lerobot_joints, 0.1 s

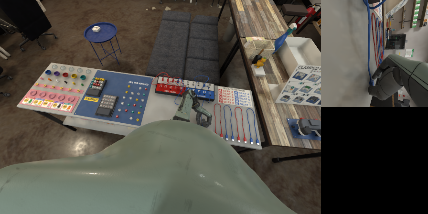R joints 7 28 41 -52 -101 62, 471 -220 16, -73 -16 -66, 17 -98 5, 12, tips 19 35 149, 21 78 150, 8 53 89, -13 48 80. Torso joints 690. Base. Camera 93 14 921, 45 11 -88, 23 -97 0
{"j1.pos": 6.9, "j2.pos": 28.0, "j3.pos": 41.1, "j4.pos": -51.9, "j5.pos": -100.9, "j6.pos": 62.3, "grip.pos": 10, "thumb_x.pos": 18.7, "thumb_y.pos": 34.6, "thumb_z.pos": 148.5, "index_x.pos": 20.9, "index_y.pos": 77.9, "index_z.pos": 150.4, "middle_x.pos": 7.9, "middle_y.pos": 52.9, "middle_z.pos": 89.1, "ring_x.pos": -13.3, "ring_y.pos": 48.3, "ring_z.pos": 79.7, "t1.pos": 689.7, "forward.pos": 0.0, "left.pos": 0.0, "turn_left.pos": 0.0}

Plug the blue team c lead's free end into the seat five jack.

{"j1.pos": 6.9, "j2.pos": 27.9, "j3.pos": 41.2, "j4.pos": -51.7, "j5.pos": -100.6, "j6.pos": 62.5, "grip.pos": 10, "thumb_x.pos": 19.2, "thumb_y.pos": 34.7, "thumb_z.pos": 148.6, "index_x.pos": 20.9, "index_y.pos": 77.6, "index_z.pos": 150.4, "middle_x.pos": 7.8, "middle_y.pos": 52.9, "middle_z.pos": 89.3, "ring_x.pos": -13.5, "ring_y.pos": 47.8, "ring_z.pos": 79.5, "t1.pos": 689.7, "forward.pos": 0.0, "left.pos": 0.0, "turn_left.pos": 0.0}
